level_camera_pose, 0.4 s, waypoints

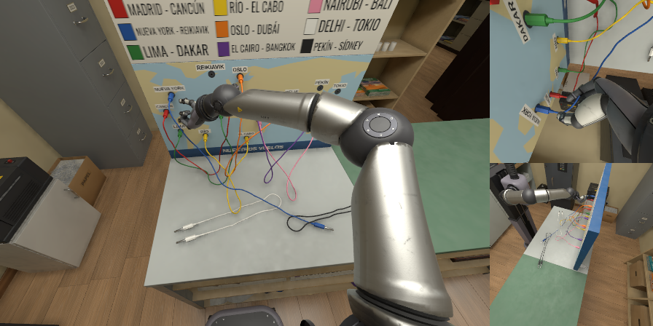R -186 321 497, -76 -5 65, -20 97 -16, 15, tips 12 20 104, 13 58 105, 6 36 62, -9 34 55. Base. Head -6 49. Camera 610, 0 75 66, 100 0 0
R453580374424495565480597484015t500500500i500500500m500500500r500500500 B500500500 E500500

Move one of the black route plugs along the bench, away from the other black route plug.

R475586352446538575506591459015i500499500m499500499
